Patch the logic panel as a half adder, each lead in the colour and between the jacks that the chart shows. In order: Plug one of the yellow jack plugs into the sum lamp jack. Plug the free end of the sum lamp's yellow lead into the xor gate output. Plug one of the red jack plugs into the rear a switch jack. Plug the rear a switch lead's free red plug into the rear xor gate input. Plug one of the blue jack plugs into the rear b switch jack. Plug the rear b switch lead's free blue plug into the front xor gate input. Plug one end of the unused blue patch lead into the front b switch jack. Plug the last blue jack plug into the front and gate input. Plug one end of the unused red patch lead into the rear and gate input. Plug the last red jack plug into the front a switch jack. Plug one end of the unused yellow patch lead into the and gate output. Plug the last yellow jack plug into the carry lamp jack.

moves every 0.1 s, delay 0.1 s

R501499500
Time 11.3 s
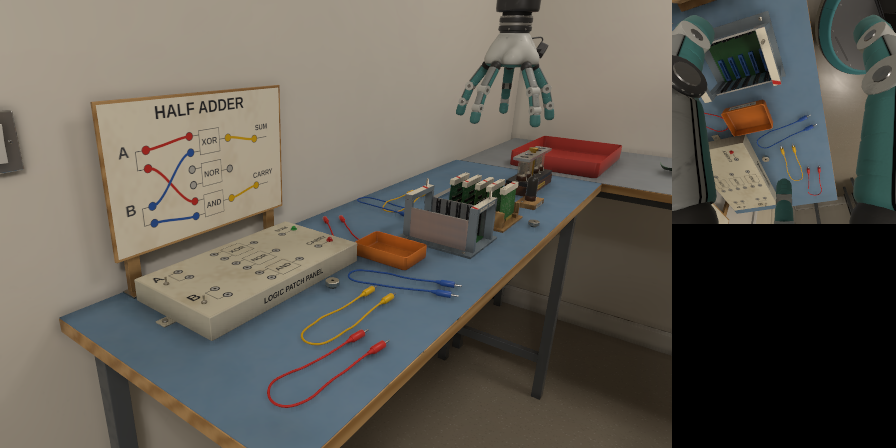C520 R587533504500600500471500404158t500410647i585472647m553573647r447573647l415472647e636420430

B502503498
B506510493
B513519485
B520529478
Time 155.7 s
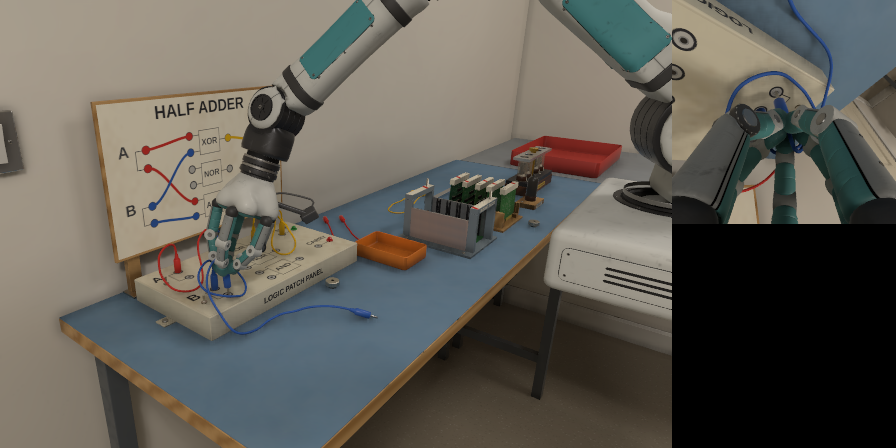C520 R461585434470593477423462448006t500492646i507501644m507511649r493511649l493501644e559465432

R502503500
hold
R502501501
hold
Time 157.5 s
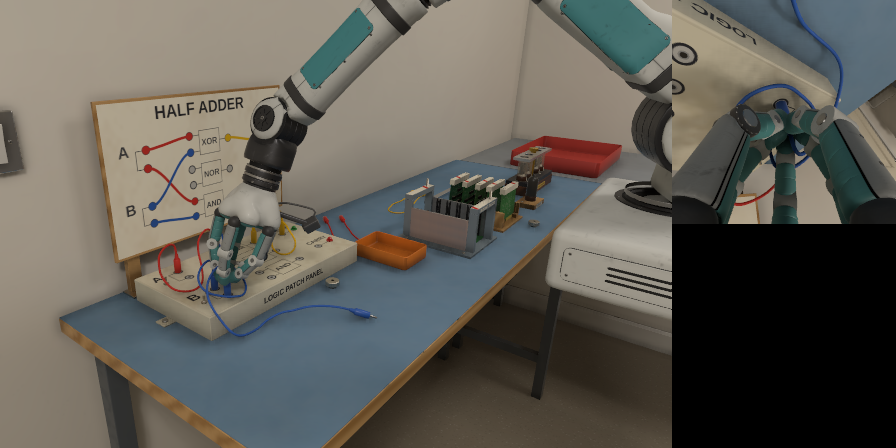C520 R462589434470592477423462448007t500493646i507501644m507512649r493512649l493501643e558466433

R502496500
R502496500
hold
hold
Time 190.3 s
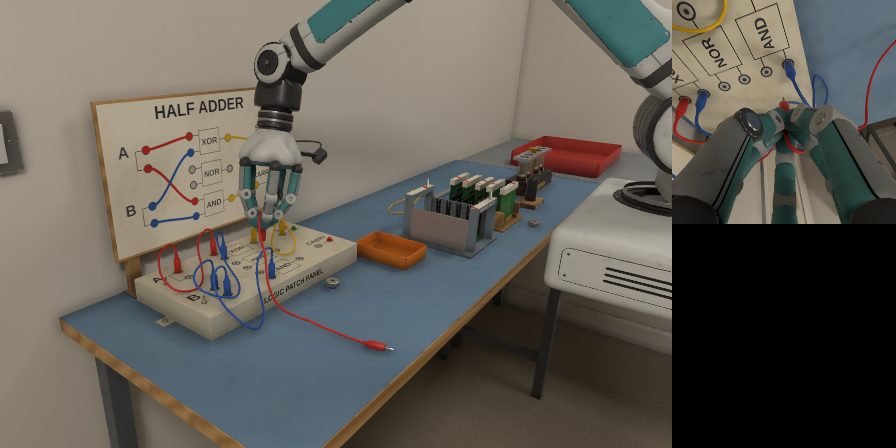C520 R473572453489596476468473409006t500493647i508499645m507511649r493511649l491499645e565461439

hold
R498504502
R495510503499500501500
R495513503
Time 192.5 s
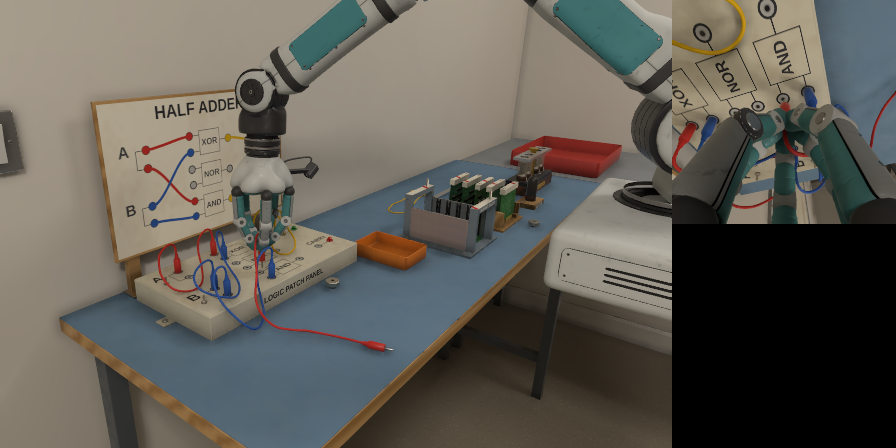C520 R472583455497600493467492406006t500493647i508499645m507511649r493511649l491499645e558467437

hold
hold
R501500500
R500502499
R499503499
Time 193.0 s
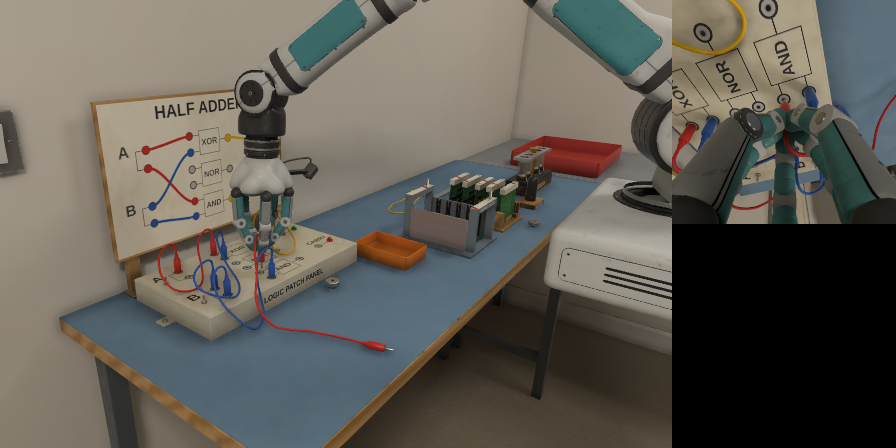C520 R471583455497600493467492406006t500493647i508499645m507511649r493511649l491499645e558467437

R499503499
R499503499
R500503499
R501504499
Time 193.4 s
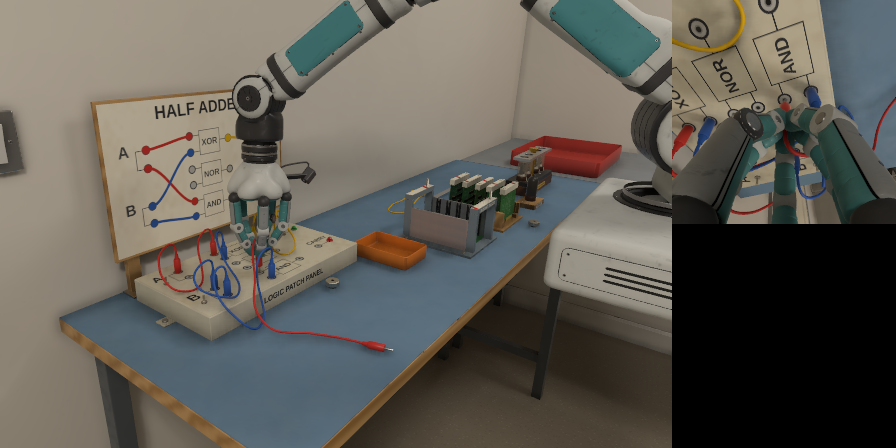C520 R470585455497600493467492406006t500493647i508499644m507511649r493511649l491499645e556469437

R502504500
R502503500500500499500
hold
Rr503493496
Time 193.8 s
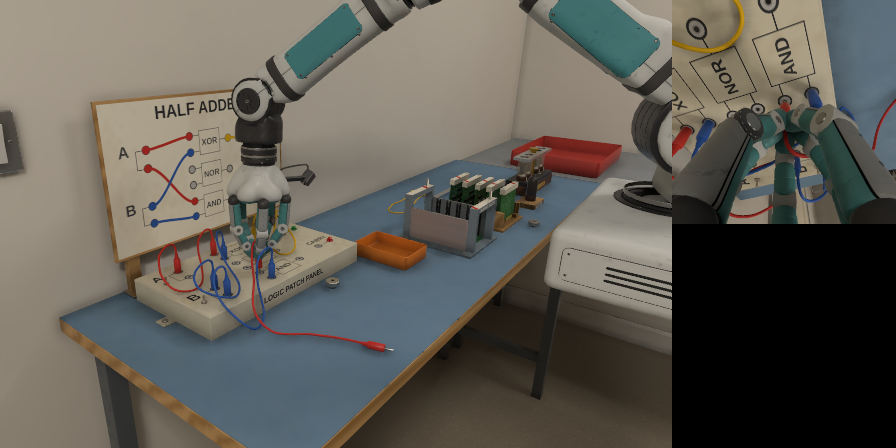C520 R470586455497600493466492406005t500493647i508500644m506511649r493511649l491499645e556469437

Rl510501493
R502500500r503494496
R502495500r503495497
R502489500
R502485500
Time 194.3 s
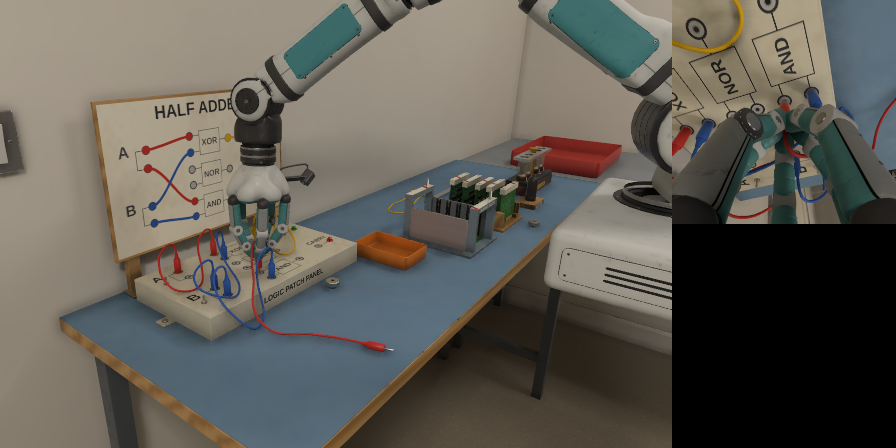C520 R470585454498600493466492406005t500493647i507500644m506511649r493510648l491499645e557469437

R502485500
R502490500
hold
hold
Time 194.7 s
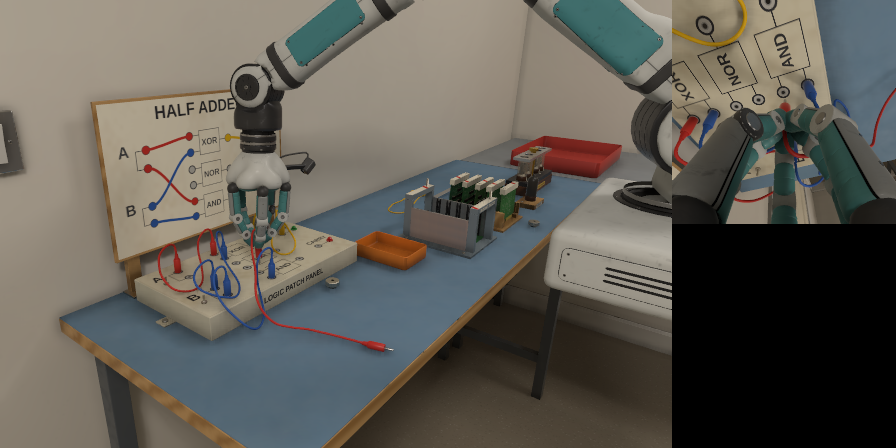C520 R471580454498600493466492406005t500493647i507500644m506511649r493510648l491499645e558467437

hold
hold
R505500501502500502500
R508502502504500503500
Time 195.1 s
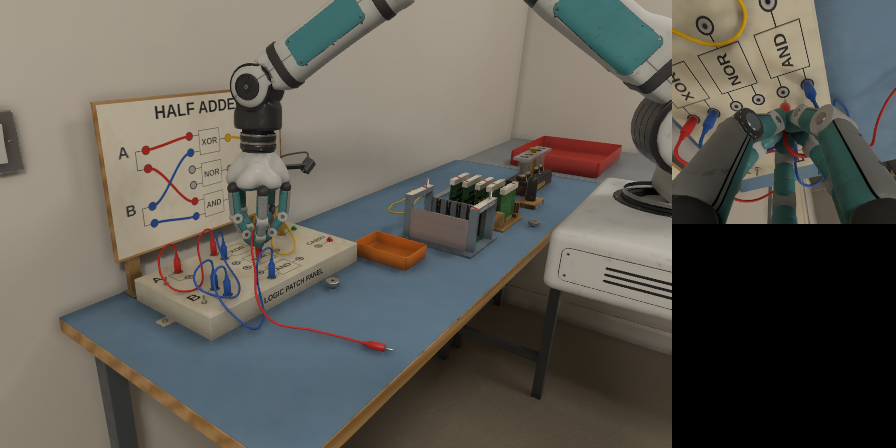C520 R471581455497600494466493406005t500493647i507500644m506511649r493510648l491499645e558466436

R506504501
R502505499
R500504499
hold
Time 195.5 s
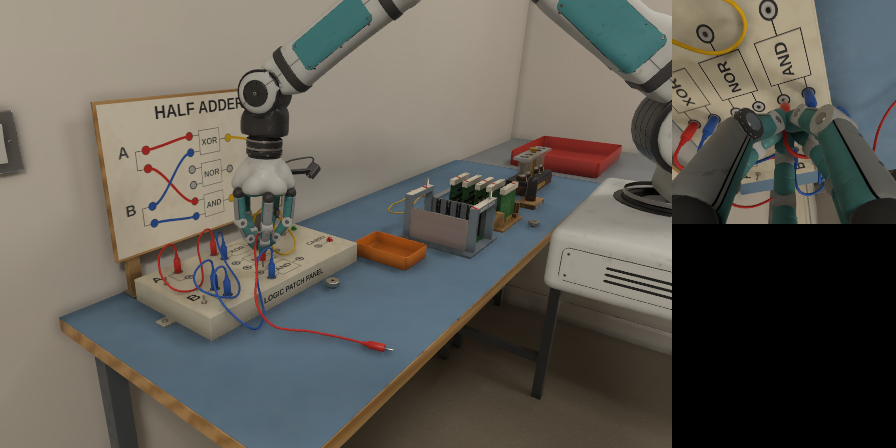C520 R472583455495600496467495406005t500493647i507500644m506511649r493510648l491499645e559466436

hold
hold
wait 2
R500500500
R499501500
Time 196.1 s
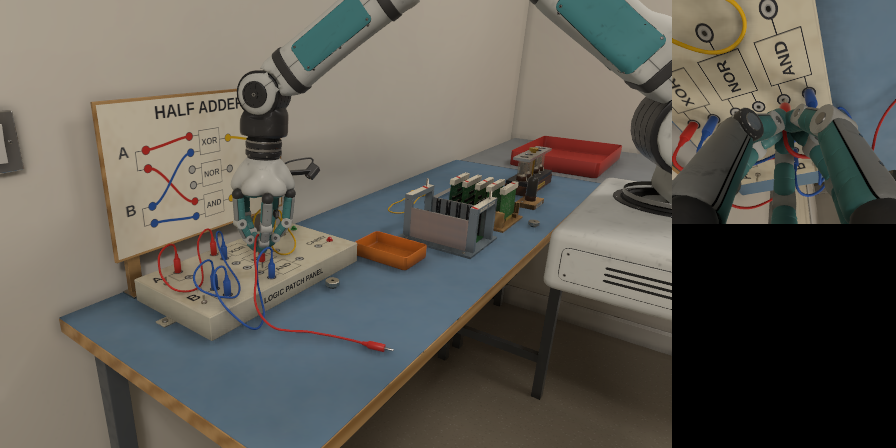C520 R472583455495600496467495406005t500493647i507500644m506511649r493510648l491499645e559466436

R499502499
R499503499
R499504499
R500504499
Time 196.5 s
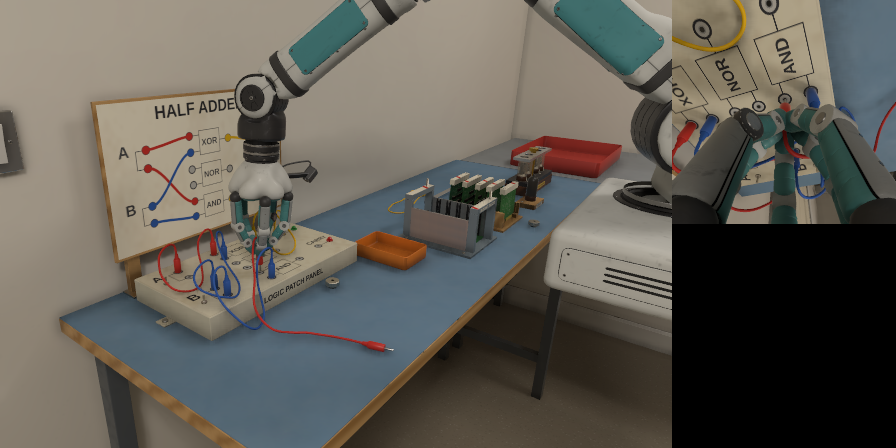C520 R471585454495600496467495406005t500493647i507500644m506511649r493510648l491499645e557467436

R501504500
R502503500
R502502501
hold
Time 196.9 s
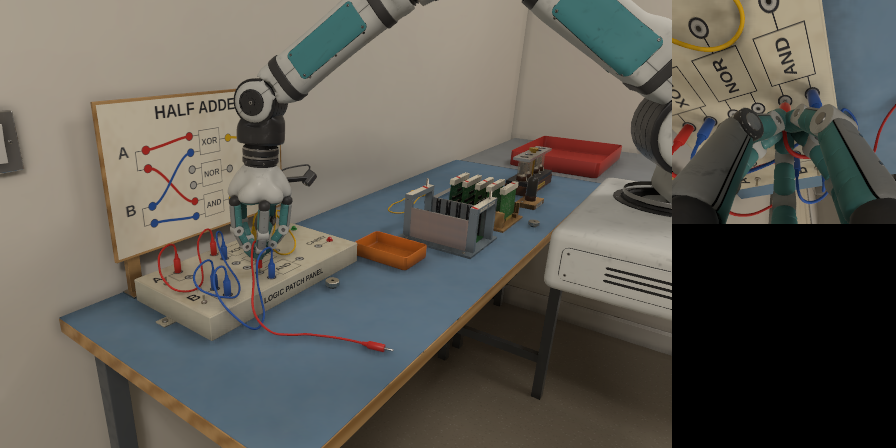C520 R471586454495600496467495406005t500493647i507500644m506511649r493510648l491499645e557468436

R502501500501500500500
hold
R502501500
hold
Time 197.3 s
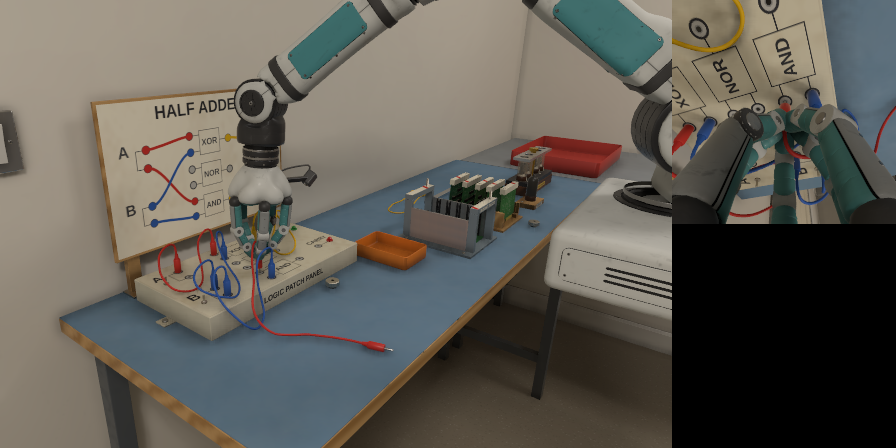C520 R471586454495600497467496406005t500493647i507500644m506511649r493510648l491499644e557468436

hold
R502495500
R502489500
R501485500
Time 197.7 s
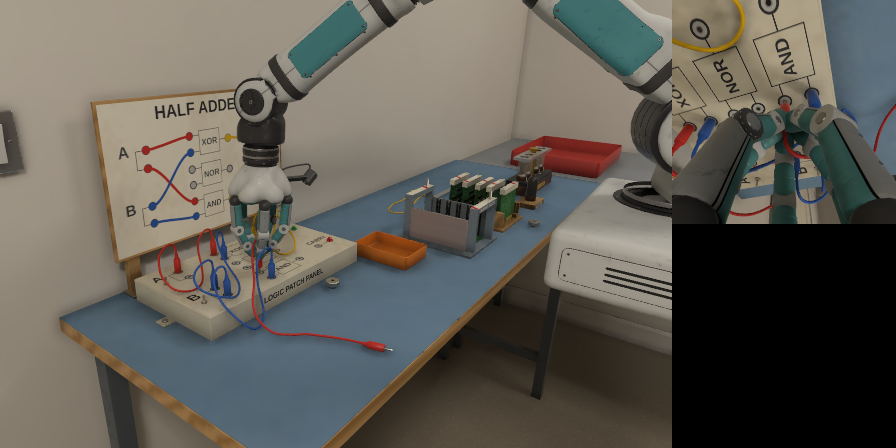C520 R471584454495600497467496406005t500493647i507500644m506511649r493510648l491499645e558467435

R501485500
R501490501
R501495501
hold
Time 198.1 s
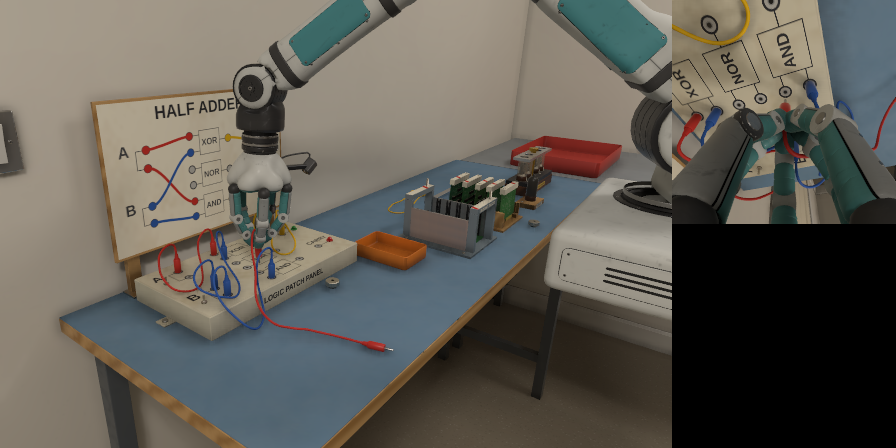C520 R471580454495600497467496406005t500493647i507500644m506511649r493510648l491499645e559465435

hold
R502499500
R504500501
R507502503
R506504503
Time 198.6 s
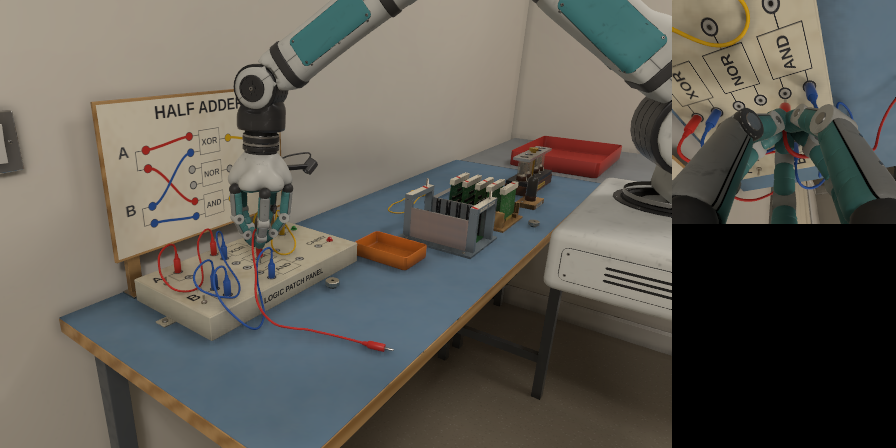C520 R472581455495600497467496406005t500493647i507500644m506511649r493510648l491499645e559465435

R503505500
R501504498
R500501499
hold
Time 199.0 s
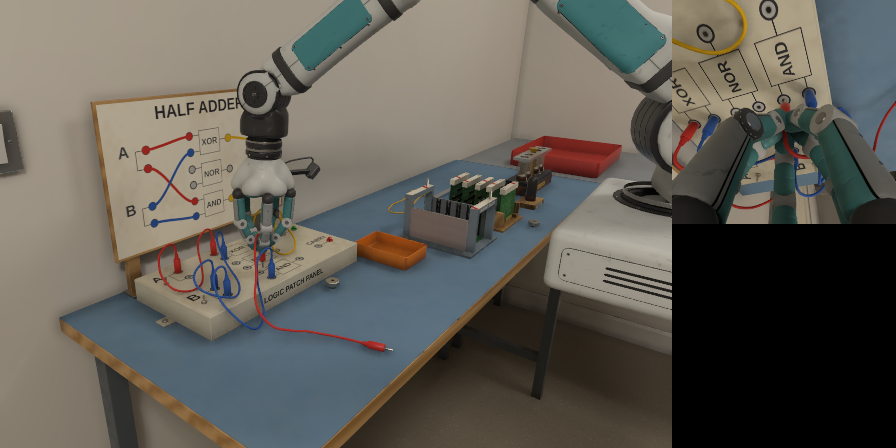C520 R472583455495600497467496406005t500493647i507500644m506511649r493510648l491499645e559466436

hold
R502499500
hold
R501500500
R500501500
R499502499
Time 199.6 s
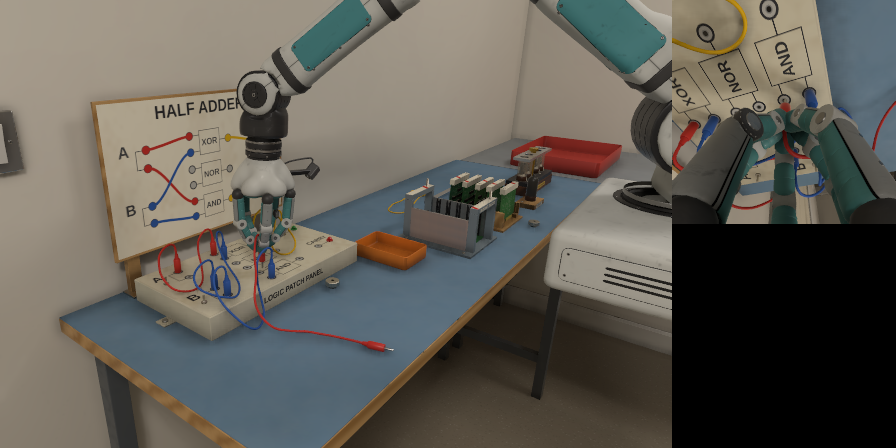C520 R472583455495600497467496406005t500493647i507500644m506511649r493510648l491499645e559466436

R498503499
R499503499
R500504499
R501504499
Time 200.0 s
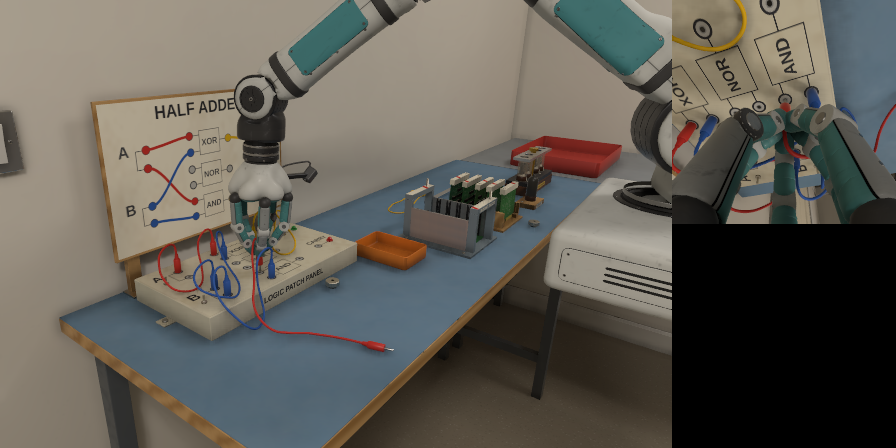C520 R471585454495600497467496406005t500493647i507500644m506511649r493510648l491499645e557467436

R501504500
R502503501
hold
hold
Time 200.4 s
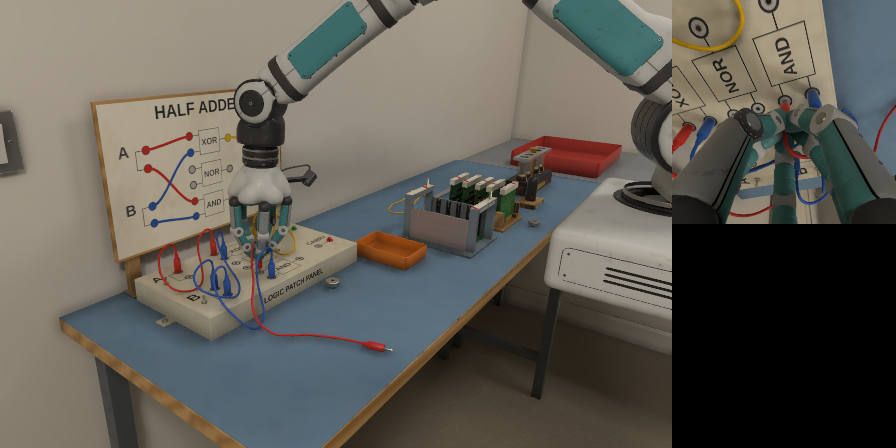C520 R471586454495600497467496406005t500493647i507500644m506511649r493510648l491499644e557468436

hold
R502504500
R503506500
R503509500
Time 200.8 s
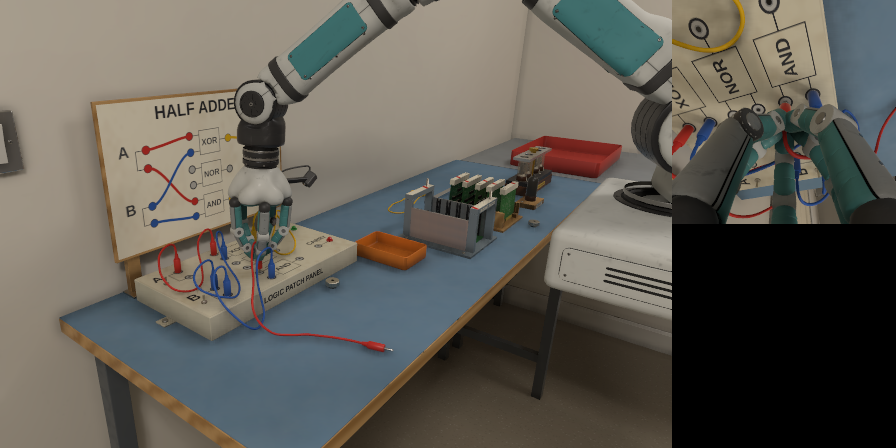C520 R471587454495600497467496406005t500493647i507500644m506511649r493510648l491499644e557468436

R503509500
R503511500
R503513500
Rl510501493
